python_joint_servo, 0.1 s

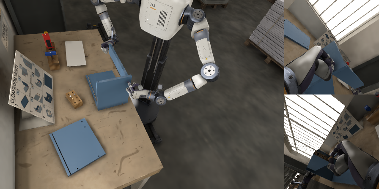R joints -11 69 -76 108 70 80 60, 273 -262 1063, 58 80 14, 81 -59 0, 0, tips 17 36 106, 19 53 109, 7 45 62, -10 44 55, -22 42 51. L joints 59 43 -111 84 43 46 110, 482 51 1090, -31 -95 5, -95 31 1, 0, tips 21 -44 80, 17 -48 124, 6 -44 75, -10 -40 66, -23 -39 60. Torso joints 922. Base. Camera 1152 382 1888, -61 -21 -76, -50 85 16
right.servo_j([-0.188, 1.204, -1.321, 1.879, 1.224, 1.396, 1.051])
right.gripper.move(0.000)
right.move_thumb(0.017, 0.036, 0.106)
right.move_index(0.019, 0.053, 0.109)
right.move_middle(0.007, 0.045, 0.062)
right.move_ring(-0.010, 0.044, 0.055)
right.move_little(-0.022, 0.042, 0.051)
left.servo_j([1.038, 0.759, -1.930, 1.468, 0.743, 0.810, 1.915])
left.gripper.move(0.000)
left.move_thumb(0.021, -0.044, 0.080)
left.move_index(0.017, -0.048, 0.124)
left.move_middle(0.006, -0.044, 0.075)
left.move_ring(-0.010, -0.040, 0.066)
left.move_little(-0.023, -0.039, 0.060)
torso.move(0.922)
base.move(0.000, 0.000, 0.000)

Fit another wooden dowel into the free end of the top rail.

right.servo_j([-0.185, 1.200, -1.319, 1.883, 1.228, 1.388, 1.045])
right.move_thumb(0.019, 0.050, 0.099)
right.move_index(0.023, 0.038, 0.098)
left.servo_j([1.038, 0.749, -1.932, 1.460, 0.738, 0.813, 1.920])
left.move_index(0.017, -0.047, 0.124)
